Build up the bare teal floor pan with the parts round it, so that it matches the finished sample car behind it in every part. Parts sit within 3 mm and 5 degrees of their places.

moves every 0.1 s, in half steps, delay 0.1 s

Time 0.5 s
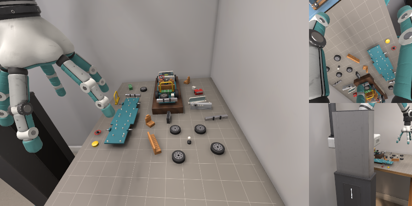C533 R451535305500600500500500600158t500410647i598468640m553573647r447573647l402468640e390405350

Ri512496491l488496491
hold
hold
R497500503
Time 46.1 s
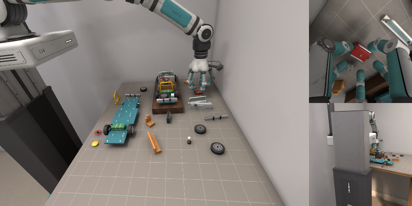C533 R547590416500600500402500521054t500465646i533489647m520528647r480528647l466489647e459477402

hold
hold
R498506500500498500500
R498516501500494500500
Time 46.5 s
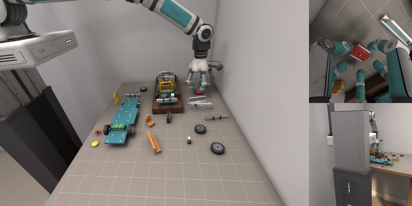C533 R547589416500600500402500521054t500465646i533489647m520528647r480528647l466489647e459476402

R498518501
R498516500
R499516498
R497516497t500501500i498500500m499498500r501499500l502500500
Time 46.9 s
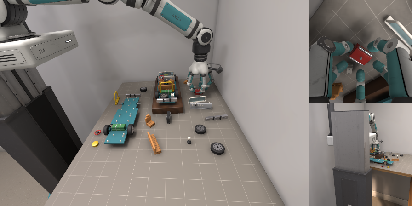C533 R547593416500600500402500518054t500465646i533489647m520528647r480528647l466489647e459480402

Rt500505500i495502500m497496500r503496500l505501500
Rt500508500i492503500m495493500r505493500l508503500
Rt500510500i495502500m497496500
Rt500505500i495501500m497496500l505502500
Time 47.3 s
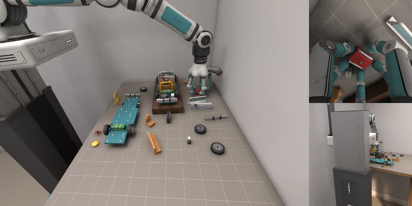C533 R547596416500600500402500518046t500469646i529491647m518525647r482525647l470490647e459482402

Rt500501500i498500500m499499500r501499500
Rt500503498i495501498m496494497r504494497l505501498
Rt500504498
hold
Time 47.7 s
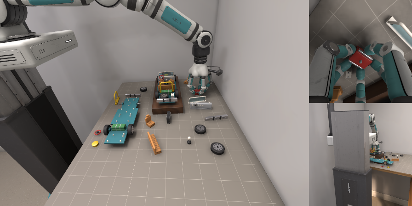C533 R547595416500600500402500518041t500472647i525492646m517523647r483523647l474492647e459482402

Rr504496498
Rl503501499
R496484499
R496466499
R491446496500502500500
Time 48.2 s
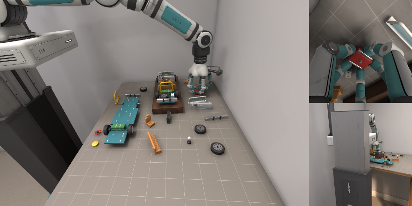C533 R546595416500600500402500518040t500472647i524492646m516522647r484522647l475492646e459481402

R479432493500506500500
R460422488500516500500
R438418483500528500500
R419426479500540502500
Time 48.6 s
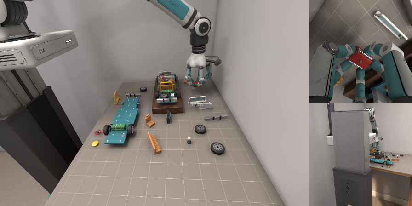C533 R542581415501600500403500524040t500472647i524492646m516522647r484522647l475492646e457463402

R407440476500550502500
R400454472500558502500
R396464471500562502500
R393476473501564502500
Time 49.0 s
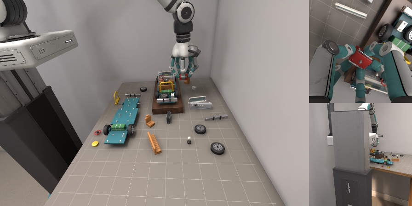C533 R523568410501600500418501557040t500472647i524492646m516522647r484522647l475492646e447438399

R393484473501564502500
R394492471500562502500
R396496471500562502500
R396504471500564502500
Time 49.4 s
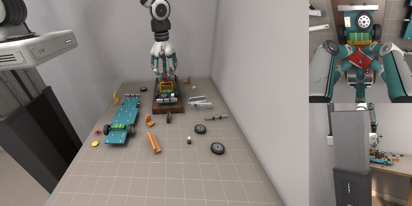C533 R500564404501600500453500588040t500472647i524492646m516522647r484522647l475492646e436423396

R398510472500564502500
R395520473500562502500
R395528473500562500500
R404540473500556500500
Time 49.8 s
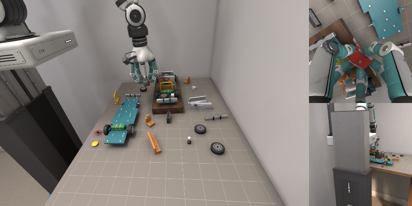C533 R478567399500600500499500600040t500472647i524492646m516522647r484522647l475492646e428416394

R415550476500546502500
R436556483500532502500
R460556488500518500500
R479548493500508500500
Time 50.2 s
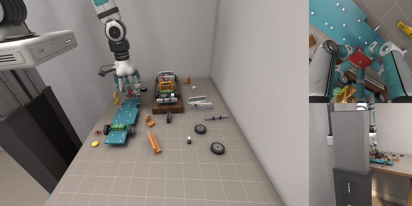C533 R460578394500600500533500594040t500472647i524492646m516522647r484522647l475492646e431418392

R491536496
R496518499
Rt500505498m496496498r505497498l503500499
hold
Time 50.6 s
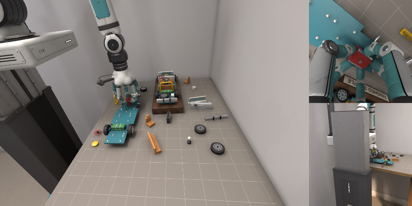C533 R457586393500600500537500593040t500472647i524492646m516522647r484522647l475492646e437424392

R499498498
hold
R500500498500498500500
R500502500
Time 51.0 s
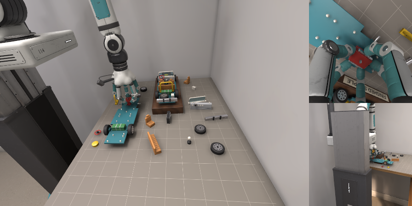C533 R457586393500600500537500593040t500472647i524492646m516522647r484523647l475492646e437424392

R498506500500498498500
R498508500
R499510498
R499510498
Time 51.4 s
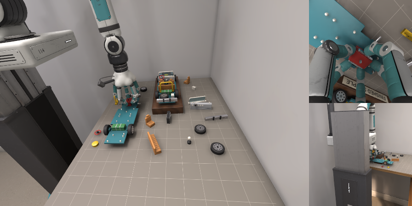C533 R458588394501600500535500594040t500472647i524492646m516522647r484523647l475492646e438425392

Rt500504498i499501499m496497498r503497498l502500499
hold
hold
Rm496496498
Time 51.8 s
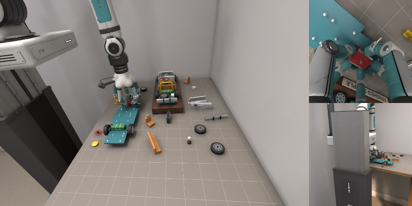C533 R458589394500600500535500594040t500472646i524492646m516523647r484523646l475492646e439426392

Rt500503499m497497499r503497499
Rt500501500i499500500m499499500r501499500l501500500
R499500498t500499500i501500500m500501500r500501500l499500500
hold
Rt500499500m500501500r499501500l499499500
Rt500499500i501499500m501501500l499499500
Rt500497500i503499500m502502500r498502500l497499500
Rm502503500r498503500l497499500
Ri503499500r499502500
Rt500499500i503499501r499501500l497499500
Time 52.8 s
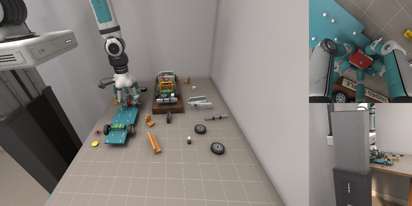C533 R458589394500600500536500593047t500469646i527491646m519525647r482526647l472491646e439426392

R498498500i503499501
R496496499
R496492499
R498482500
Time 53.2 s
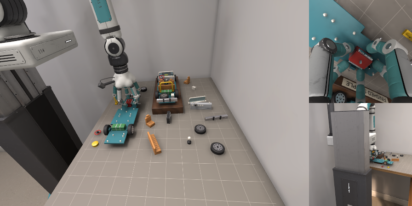C533 R457589394500600500536500593049t500468646i530490647m520527647r481526647l469490646e439426392

R499472506t500498500i502499500r499501500l498499500
R500468527500502500500t500495500i505498500m502503500r497504500l495498500
R504468554502508500500t500492500i508497500m504506500r495507500l492497500
R505476583501518502500t500490500i510497500m506509500r494508500l490497500
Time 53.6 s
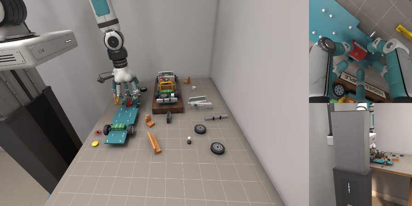C533 R458583398501600500537500593054t500464647i533489647m520528647r479528647l466489646e435422394

R508484605501526502500t500489500i511497500m507510500r493509500l489497500
R508492615501532502500t500489500i512496500m507510500r493509500l489497500
R506500614501536502500t500491500i510497500m506508500r494508500l491497500
R507512611501536502500l494498500
